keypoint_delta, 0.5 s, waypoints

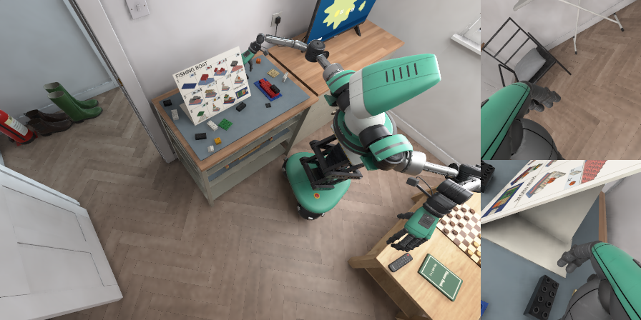R 70 982 1173, 0 100 0, -88 0 -48, 80, tips 15 -1 125, 24 94 125, 6 94 125, -10 40 66, -22 39 59. L 605 789 140, 0 100 -1, 58 0 82, 96, tips 15 12 123, 21 -106 124, 4 -106 125, -13 -107 122, -28 -104 102. Base. Camera 1054, 4 88 46, 100 -4 0

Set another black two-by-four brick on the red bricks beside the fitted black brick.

R500537498494501498503500501t500500500i500499500m500500500r500501500l500500500 L500500500 B500500500
